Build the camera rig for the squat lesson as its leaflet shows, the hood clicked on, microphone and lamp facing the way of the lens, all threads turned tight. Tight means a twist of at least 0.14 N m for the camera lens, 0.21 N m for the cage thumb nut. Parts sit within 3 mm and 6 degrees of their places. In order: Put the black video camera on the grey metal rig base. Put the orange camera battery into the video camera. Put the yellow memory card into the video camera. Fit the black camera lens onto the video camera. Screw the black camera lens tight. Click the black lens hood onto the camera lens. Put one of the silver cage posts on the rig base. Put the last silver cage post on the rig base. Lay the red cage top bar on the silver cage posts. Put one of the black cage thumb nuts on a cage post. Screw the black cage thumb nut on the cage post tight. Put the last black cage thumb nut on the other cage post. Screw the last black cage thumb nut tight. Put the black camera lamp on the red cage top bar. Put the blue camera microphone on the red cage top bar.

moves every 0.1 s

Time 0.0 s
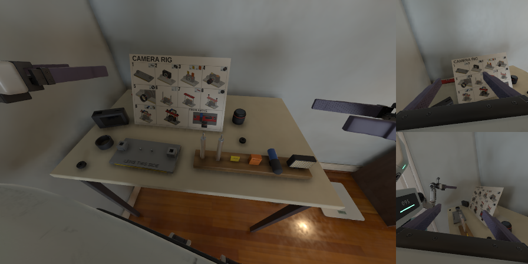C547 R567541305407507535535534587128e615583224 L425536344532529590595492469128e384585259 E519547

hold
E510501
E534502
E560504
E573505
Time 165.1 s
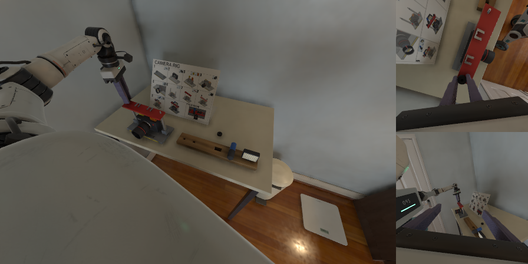C548 R587541279423507563561534571128e607582187 L412599394500600501507501400026e397540321 E538548

L500504500
L500504499
hold
hold
L500504500
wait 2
L501504499
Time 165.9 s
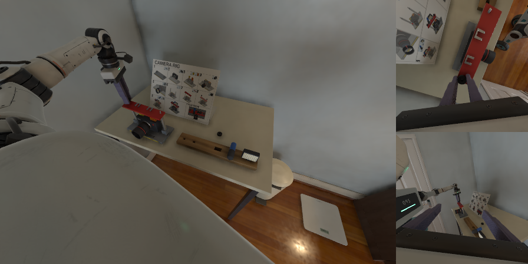C548 R587541279423507563561534571128e607582187 L412599395500600501507501400026e397540321 E538548

hold
L499504498
L499503499
L499504500
hold
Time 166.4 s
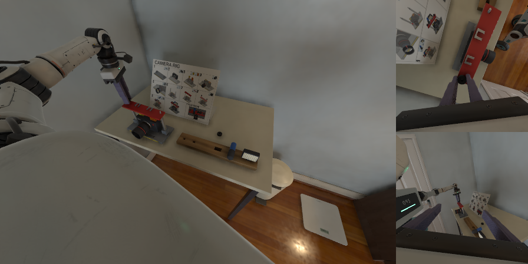C548 R587541279423507563561534571128e607582187 L412599395500600501507501400026e397540321 E538548

L499504501
L500504501499500500500
L501503501
hold
L502504500
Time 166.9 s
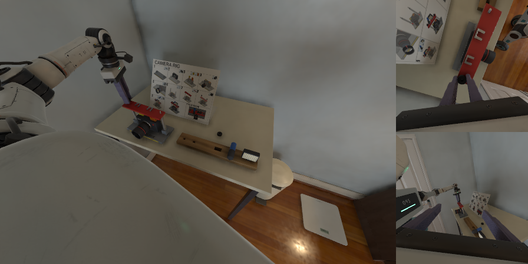C548 R587541279423507563561534571128e607582187 L412599395500600501507501400026e398541321 E538548

L502504499
L502504499
L502504499
L502504498
L501504497
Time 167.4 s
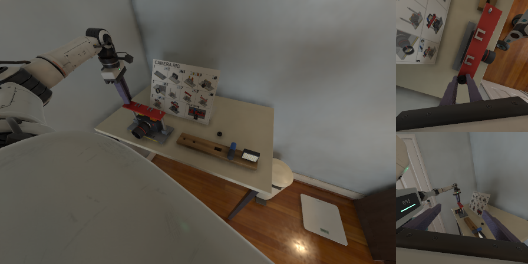C548 R587541279423507563561534571128e607582187 L412599395500600502507502400026e397540321 E538548

hold
hold
L500504497
L499504498
L498504498
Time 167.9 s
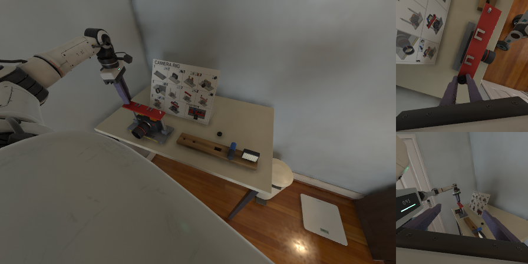C548 R587541279423507563561534571128e607582187 L412599394500600502507502400026e396539320 E538548

L498504498
L497504499
hold
hold
L498504500
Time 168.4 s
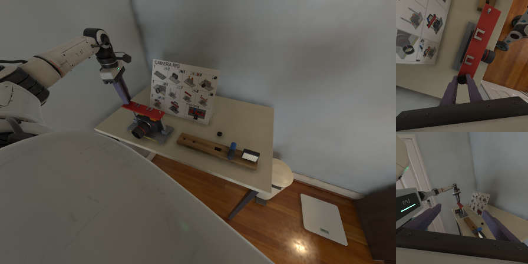C548 R587541279423507563561534571128e607582187 L411599394501600502507501400026e396539320 E538548

L499504501
L499504501
L499504502
L500504502
L501504502
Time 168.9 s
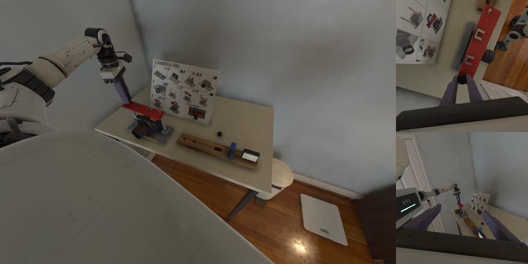C548 R587541279423507563561534571128e607582187 L411599395501600500507500400026e398541321 E538548

L501504502
L501504502
L502504502
L503504501
hold
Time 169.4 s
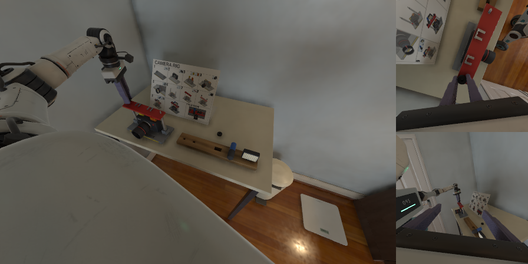C548 R587541279423507563561534571128e607582187 L412599395500600500507500400026e398541322 E538548

L502503501
L503503501
L503503500
L503504499
L502504498
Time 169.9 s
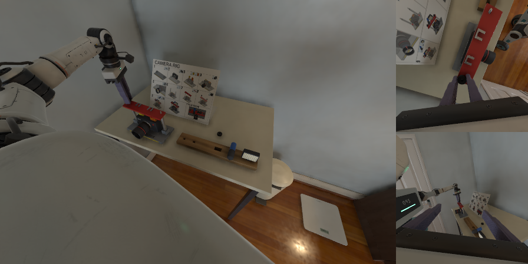C548 R587541279423507563561534571128e607582187 L413599395500600501507501400026e398541321 E538548

L501503498
L501504498
L501504497
L501504496
L500504496
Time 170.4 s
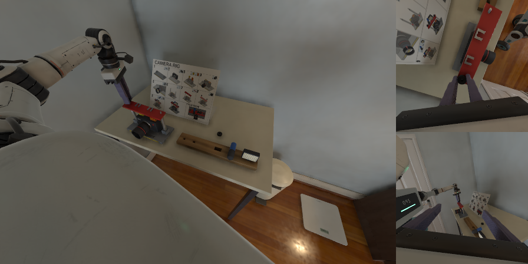C548 R587541279423507563561534571128e607582187 L412599394500600502507502400026e396539320 E538548

L499504497
L499504496
hold
L498504497
L497504497
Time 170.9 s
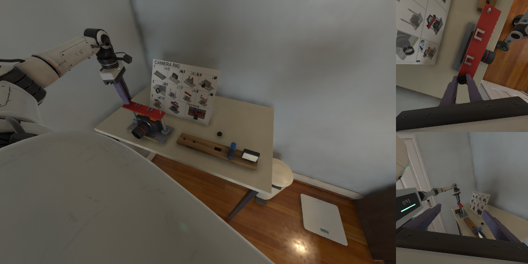C548 R587541279423507563561534571128e607582187 L412599394501600502507502400026e395538319 E538548

L497504497
L496504497
L495504497
L495504498
L496504499
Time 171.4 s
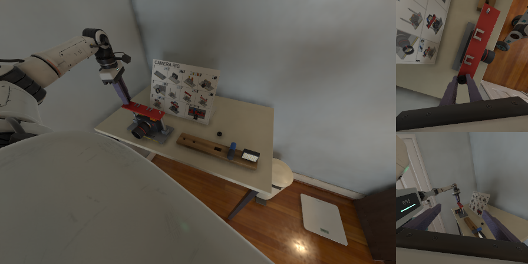C548 R587541279423507563561534571128e607582187 L411599394502600502507502400026e395538319 E538548

L496504500
hold
L496504500
L497504501
hold
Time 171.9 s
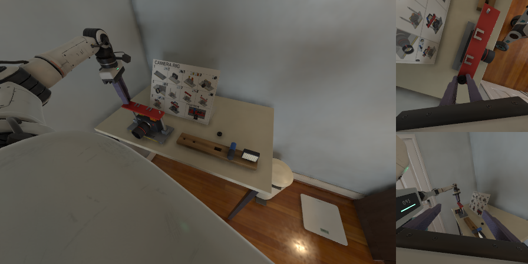C548 R587541279423507563561534571128e607582187 L411599395501600501507501400026e397540321 E538548

L498504502
L499504503
hold
L500504503
L501504503
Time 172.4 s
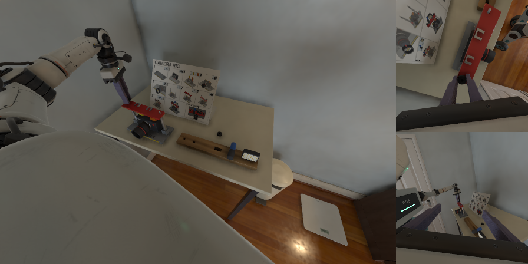C548 R587541279423507563561534571128e607582187 L411599395501600500507500400026e398541322 E538548

L502504503
L502503503
L503503503
L503504503
L503503502
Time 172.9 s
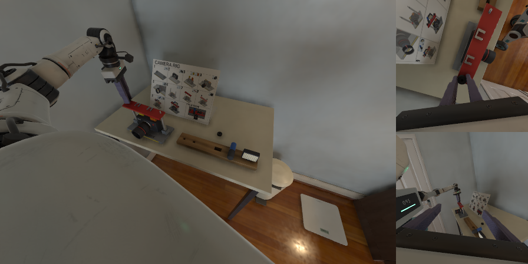C548 R587541279423507563561534571128e607582187 L412599396500600500507500400026e399542323 E538548

L503503502
L503504501
L503504501
L503503500
L503504500
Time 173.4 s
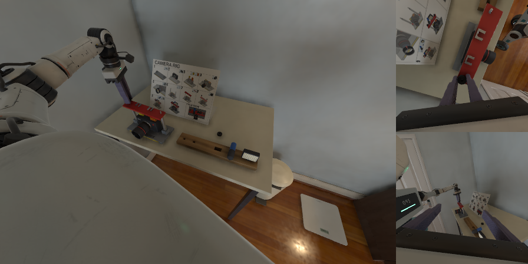C548 R587541279423507563561534571128e607582187 L412599395499600501507501400026e399541322 E538548

hold
L502504499
L502503498
L502504497
hold
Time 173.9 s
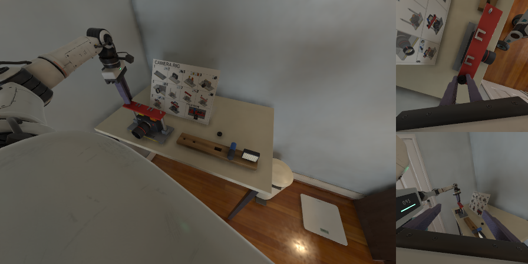C548 R587541279423507563561534571128e607582187 L413599395500600502507502400026e397540321 E538548

L501504497
L501504496
L501504496
L500504496
L500504495
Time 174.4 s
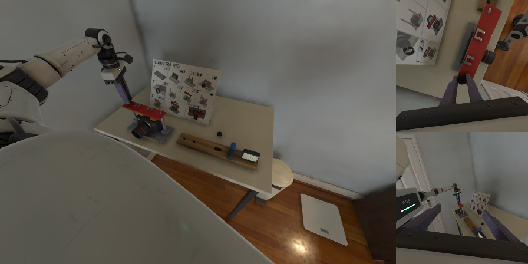C548 R587541279423507563561534571128e607582187 L412599394500600502507502400026e396539320 E538548

L500504495
L499504496
L498504496
L497505496
L497504496
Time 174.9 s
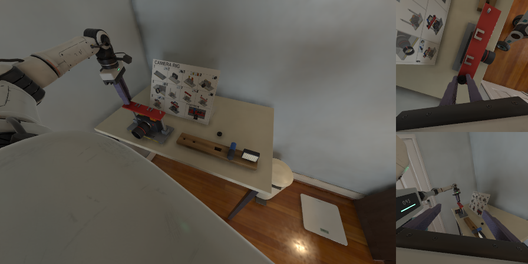C548 R587541279423507563561534571128e607582187 L412599394501600503507503400026e395538319 E538548

L496504496
L496505497
L495505497
L495504498
hold
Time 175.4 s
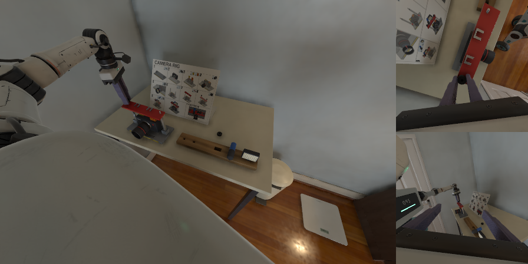C548 R587541279423507563561534571128e607582187 L411599394502600502507502400026e395538319 E538548

L495505499
L496504500
L496504500
L497504500
L497504501
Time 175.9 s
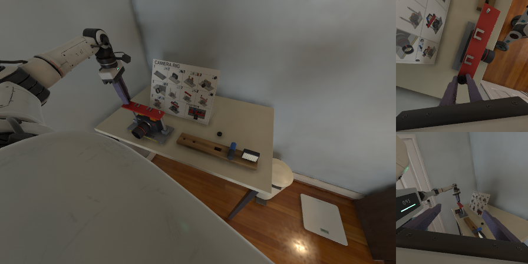C548 R587541279423507563561534571128e607582187 L411599394501600501507501400026e396539320 E538548

L498504502
L499504502
L500504502
L501504502
L502504502
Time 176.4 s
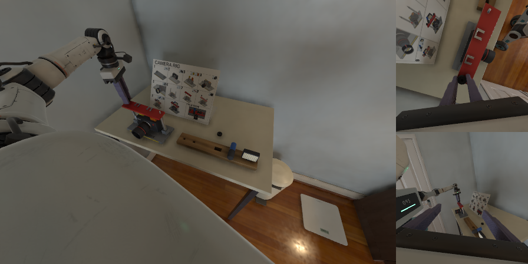C548 R587541279423507563561534571128e607582187 L411599395501600500507500400026e398541322 E538548

L503504502
L503503501
L503504500
hold
L500503499500501499500
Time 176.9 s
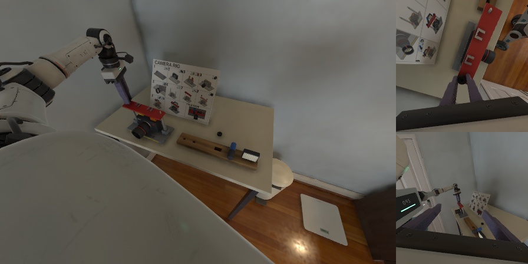C548 R587541279423507563561534571128e607582187 L412599395500600501507501400026e398541321 E538548

L500504500500502499500
L501504500
L502504499499498500500
L501504499499497500500
L500504500
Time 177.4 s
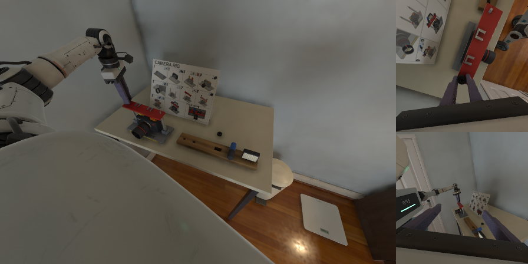C548 R587541279423507563561534571128e607582187 L412599395500600501508501400026e397540321 E538548

L500504500499501499500
L501504499499503500500
hold
L500504499499500499500
L499504500499497499500
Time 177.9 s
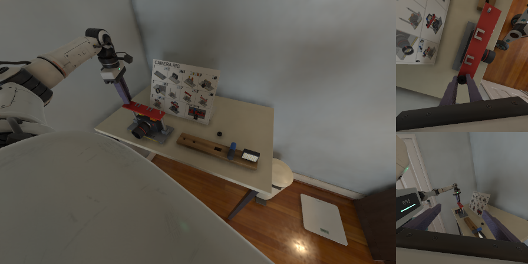C548 R587541279423507563561534571128e607582187 L412599395500600501507501400026e397540321 E538548

L500504500
L501504500499500500500
L502504499499503500500
L501504500500503500500
L501504500499501500500
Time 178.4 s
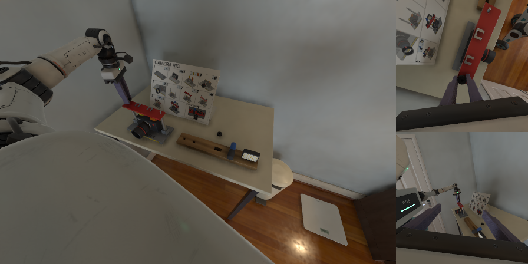C548 R587541279423507563561534571128e607582187 L412599395500600501506501400026e397540321 E538548

L501504500499498500500
L502504499499497500500
L501504499500499499500
L500503499499502499500
L501504499499504499500
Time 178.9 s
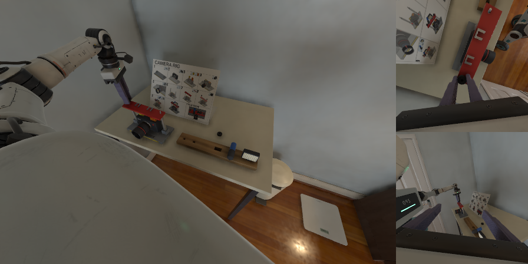C548 R587541279423507563561534571128e607582187 L412599395500600501507501400026e397540321 E538548

L502504499499502500500
L501504498499498500500
L500504499499496499500
L500504499499498499500
L499504499499502500500
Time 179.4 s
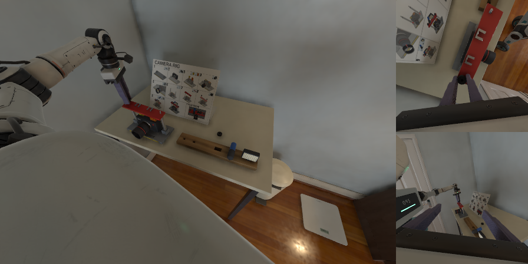C548 R587541279423507563561534571128e607582187 L412599394500600501508501400026e397540321 E538548

L499504499499504500500
L499504500
L499504501499499500500
L500504501499497500500
L500504501
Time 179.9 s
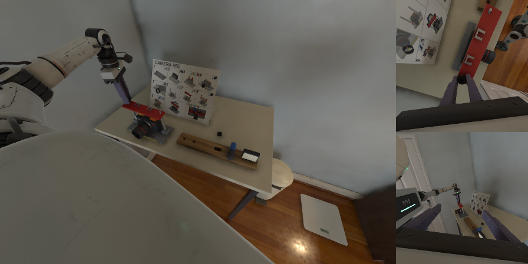C548 R587541279423507563561534571128e607582187 L411599395500600501508501400026e397540321 E538548

L501504501499501500500
L501504501500503500500
L502504500
L502504500500500500500
L502503500499497500500
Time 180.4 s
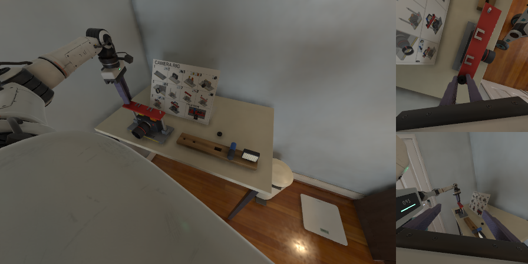C548 R587541279423507563561534571128e607582187 L412599395500600501507501400026e397541321 E538548

L502504500
L502504499500500499500
L501504498500503499500
L501503498499503499500
L501504498
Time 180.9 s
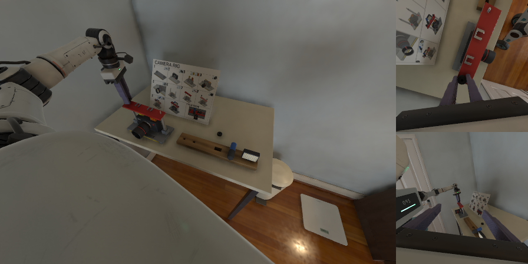C548 R587541279423507563561534571128e607582187 L412599394500600501506501400026e397540321 E538548

L500504498499498499500
L500504498499496499500
L499504499498499500500
L499504499498503500500
L498504498499504500500
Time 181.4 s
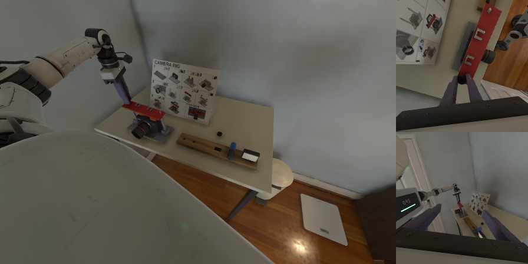C548 R587541279423507563561534571128e607582187 L412599394501600501506501400026e397540320 E538548

L498504498499501500500
hold
L499504499
hold
L499504499
hold
L499504499499510501500
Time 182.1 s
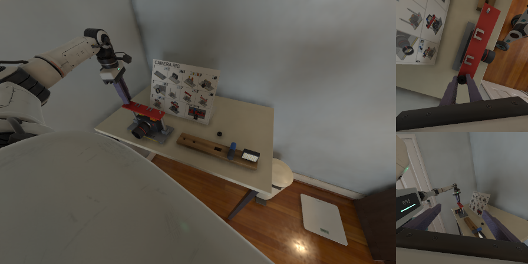C548 R587541279423507563561534571128e607582187 L411599394501600501506501400026e396540320 E538548

L499503500499524501500
L499503500499537501500
L499503500499545501500
L499503500499549501500
L499503500499550501500
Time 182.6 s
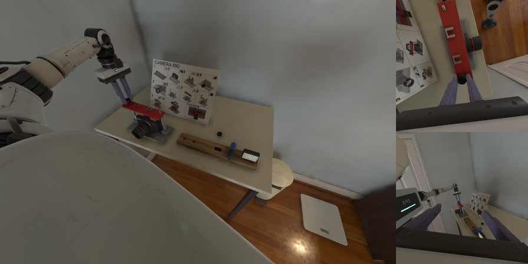C548 R587541279423507563561534571128e607582187 L411599395501600500441501419026e397540321 E538548

L499503500500551501500
L499503500500551500500
L499503500500546500500
L500503500500539501500
L500503500499526501500
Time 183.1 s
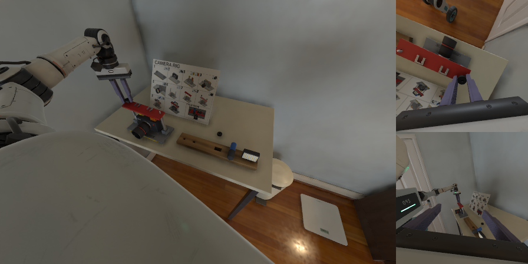C548 R587541279423507563561534571128e607582187 L411599395500600500400500493026e397540321 E538548

L500503500499511500500
hold
hold
L500500500500500500500
hold
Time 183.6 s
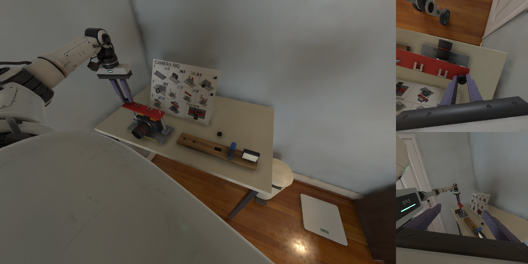C548 R587541279423507563561534571128e607582187 L411599394500600500400500502026e397540321 E538548

hold
hold
L500500500500500500510
L500500500500500500509
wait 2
L500501500500497500500
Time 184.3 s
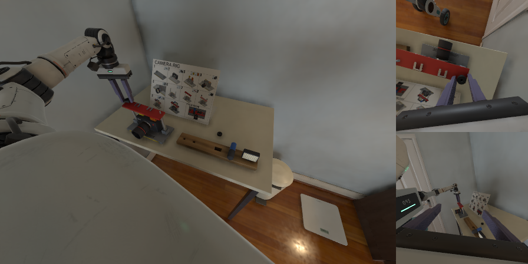C548 R587541279423507563561534571128e607582187 L411599394501600500400501501035e397540321 E538548

L500502500500483501500
L500502500501467502500
L500502500501454502500
L499501500500445500500
L500500500500442499500
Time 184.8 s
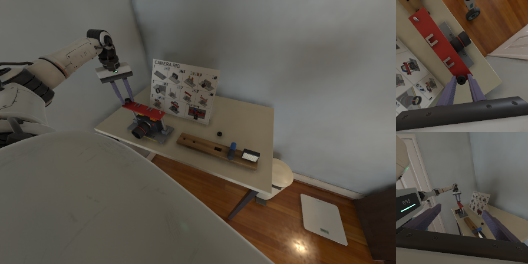C548 R587541279423507563561534571128e607582187 L411600394499600500428499431035e398541321 E538548

L500500500500442500500
L500500500500442500500
L501500500500442500500
L500500500500442500500
L500500500500441500500
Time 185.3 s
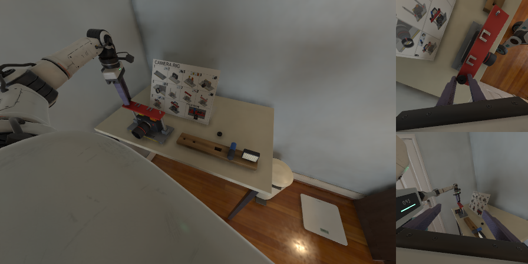C548 R587541279423507563561534571128e607582187 L411600394499600499529499404035e399542322 E538548

L500500500500441500500
L500500500500442500500
L500500500500442500500
L500500500500442500500
L500500500500442500500
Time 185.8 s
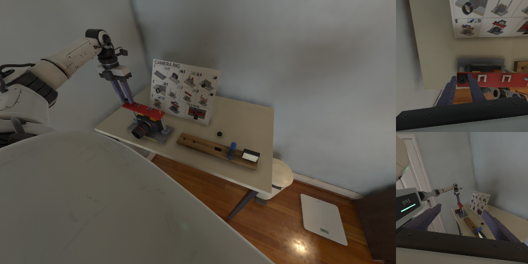C548 R587541279423507563561534571128e607582187 L411600394501600499599499483035e398542322 E538548

L500500500500442500500
L500500500500442500500
L500500500500441501500
L500500500500441501500
L500500501500442500500
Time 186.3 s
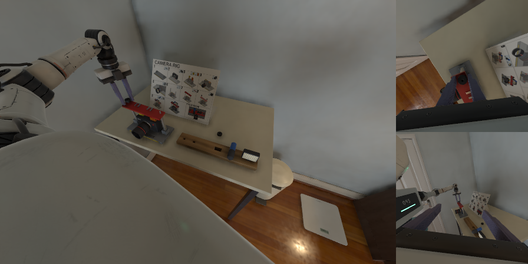C548 R587541279423507563561534571128e607582187 L411600394501600500559499581035e397541321 E538548

L500500500500442500500
L501500500500443500500
L500500500500449500500
L500500500500458500465
L500500500500476500500
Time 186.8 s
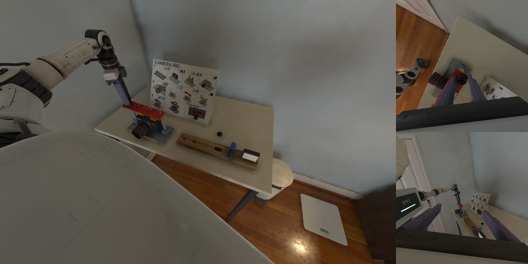C548 R587541279423507563561534571128e607582187 L411600394500600501472499596035e397541320 E538548

L500500500500492500500
hold
L500500500500503500500
L500500500500518500500
L500500500500534500500
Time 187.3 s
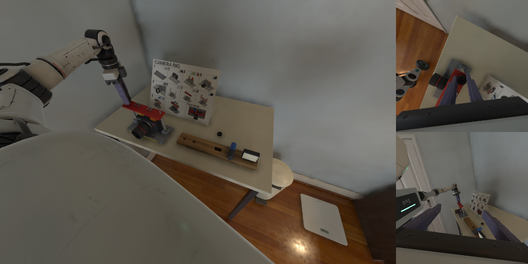C548 R587541279423507563561534571128e607582187 L411600395501600501487499599027e397541320 E538548

L500500500500547500500
L500500500500555500500
L501500499500558500500
L501500499500558500500
L500500499499558500500
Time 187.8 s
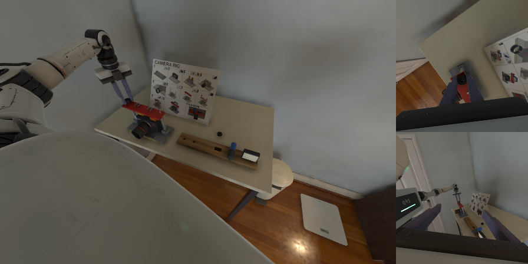C548 R587541279423507563561534571128e607582187 L411600395501600501579499561027e397541320 E538548

L500500499499558500500
L500500499499558500500
L500500499499558500500
L499500499499559499500
L499500499499559499500
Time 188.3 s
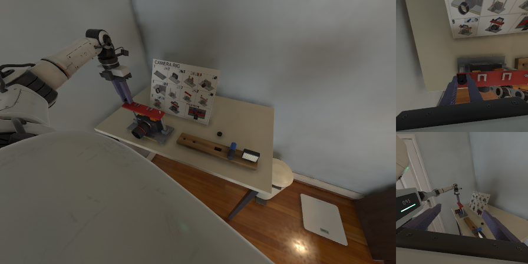C548 R587541279423507563561534571128e607582187 L411600394501600499590499456027e398542322 E538548

L500500499500558500500
L501500499500558500500
L500500500499558500500
L500500500499559500500
L500500499499559500500
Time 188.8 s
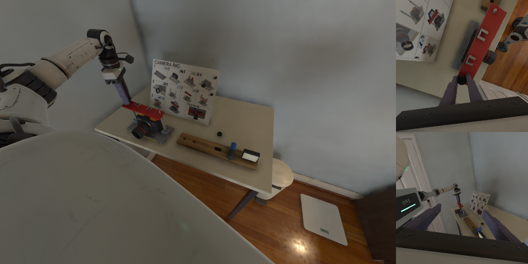C548 R587541279423507563561534571128e607582187 L411600395499600500501500400027e398542321 E538548

L500500499499558500500
L500500499498558500500
L500500499498558500500
L500500498499558500500
L499500498499557501500
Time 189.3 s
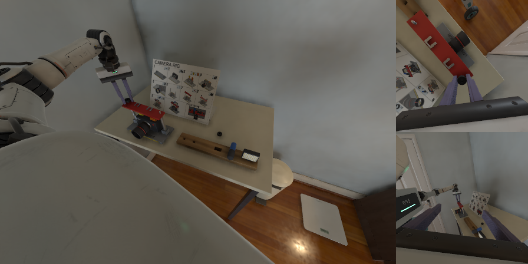C548 R587541279423507563561534571128e607582187 L411600395499600501412500453027e397541321 E538548

L499500499499551501500
L499500500499542501500
L499500499500525501500
hold
hold
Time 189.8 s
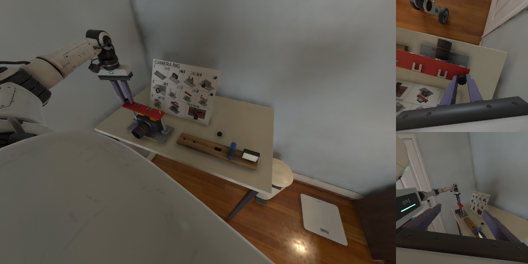C548 R587541279423507563561534571128e607582187 L411600395499600502400499502027e397540320 E538548

L499500500
L499500500499500501510
L499500500500500501508
hold
hold
